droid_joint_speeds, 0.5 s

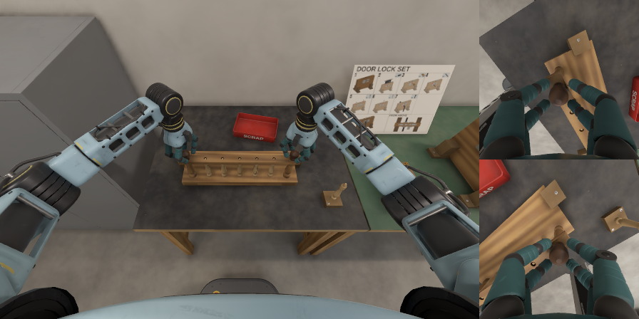R joints 46 26 -44 82 48 -102 161, 529 -186 186, -1 0 -100, -60 -80 0, 21, tips 19 -19 132, 19 19 132, -19 19 132, -19 -19 132. L joints 54 32 -59 82 59 -94 -166, 531 184 186, 0 0 -100, 90 -44 0, 26, tips 19 22 132, 19 -21 132, -19 -22 132, -19 21 132. Torso joints 821. Base. Head 0 55. Camera 127 0 730, 57 0 -82, 0 -100 0

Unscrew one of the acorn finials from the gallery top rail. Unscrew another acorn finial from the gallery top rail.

[0.00, 0.00, 0.00, -0.01, 0.00, 0.00, 0.00, 0.83, 0.000, 0.000, 0.000, 0.000, 0.000, 0.000, 0.000, 0.000, 0.000, 0.000, 0.000, 0.000, 0.00, -0.01, 0.00, -0.02, 0.00, 0.01, -0.01, 0.83, 0.001, -0.011, -0.004, 0.000, 0.014, -0.003, 0.000, 0.016, -0.003, 0.000, -0.018, -0.006, 0.000, 0.000, 0.000, 0.000, 0.00, 0.00]
